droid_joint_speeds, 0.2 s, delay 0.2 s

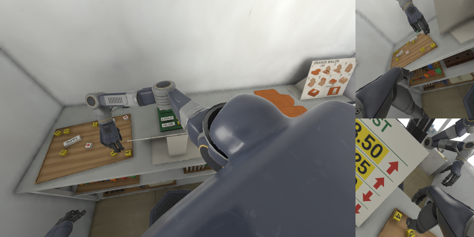R joints 11 76 -89 46 112 -98 -117, 485 -51 145, 0 0 -100, -88 47 1, 42, tips 15 18 124, 24 76 126, 6 76 125, -10 40 66, -21 39 60. L joints 23 -27 5 142 27 -88 -40, 280 212 153, 0 0 -100, -94 33 0, 96, tips 15 12 123, 21 -106 124, 4 -106 125, -13 -107 122, -28 -104 102. Torso joints 632. Base. Head -47 52. Camera 85 -53 706, 42 -45 -79, -73 -69 0

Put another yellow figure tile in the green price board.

[-0.21, -0.23, -0.11, -0.47, 0.00, 0.19, -0.35, 0.56, 0.000, 0.000, 0.000, 0.000, 0.000, 0.000, 0.000, 0.000, 0.000, 0.000, 0.000, 0.000, 0.000, 0.000, 0.000, 0.00, 0.00, -0.01, 0.01, -0.01, 0.00, 0.01, 0.00, 0.000, 0.000, 0.000, 0.000, 0.000, 0.000, 0.000, 0.000, 0.000, 0.000, 0.000, 0.000, 0.000, 0.000, 0.000, -0.001, 0.000, 0.000, 0.00, 0.00, 0.00]
